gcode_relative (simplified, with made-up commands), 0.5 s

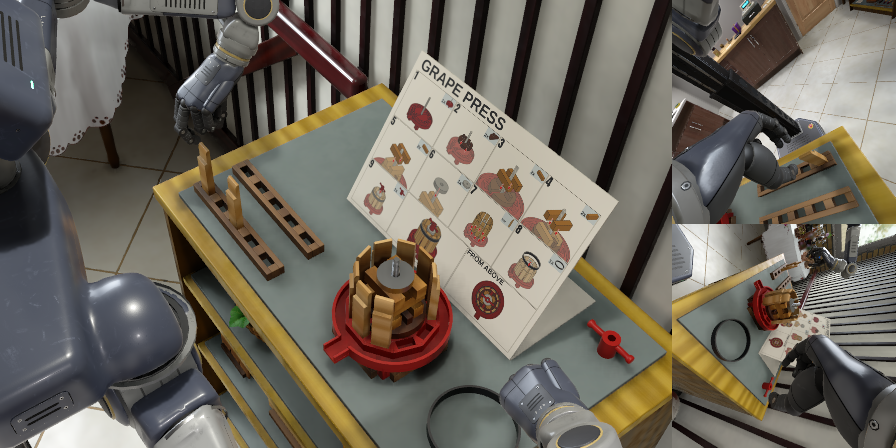R 465 -458 237, 57 1 -82, -3 100 0, 29, tips 15 16 125, 15 77 125, 6 43 74, -10 41 66, -21 39 60. L 402 275 185, 0 0 -100, 100 7 0, 33, tips 15 -23 124, 24 -71 126, 6 -71 125, -10 -40 66, -21 -39 59. Base. Camera -27 -725 1143, 38 55 -75, 82 -57 0

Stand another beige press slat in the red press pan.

T1 G91 G1 X0.1 Y0.0 Z-0.1 A0.0 B0.0 C0.0 S29.0
T2 G91 G1 X-3.3 Y9.7 Z-22.8 A0.2 B-0.2 C-3.0 S33.4
